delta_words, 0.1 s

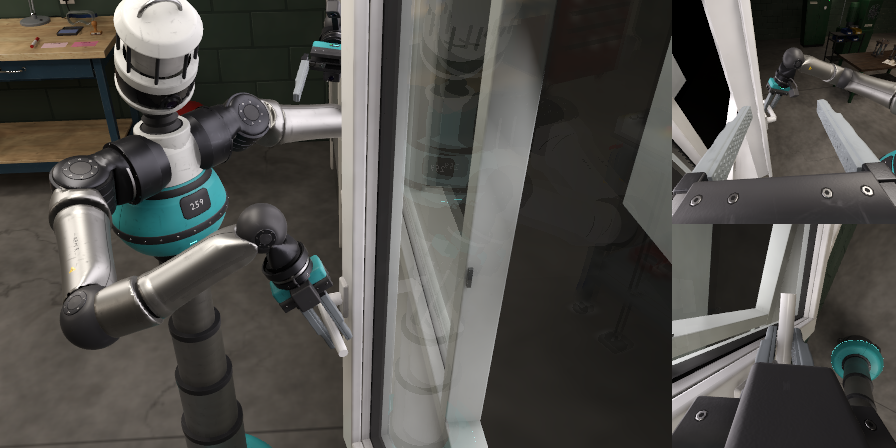R -4 696 710, 45 89 0, -86 43 -25, 17. L -26 435 1027, -15 25 -96, -99 -9 13, 80. Camera 2002, -1 56 83, 100 1 0

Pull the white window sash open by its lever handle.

R left 45 up 2 near 17 ccw 3 close 17 L right 0 tipaway 0
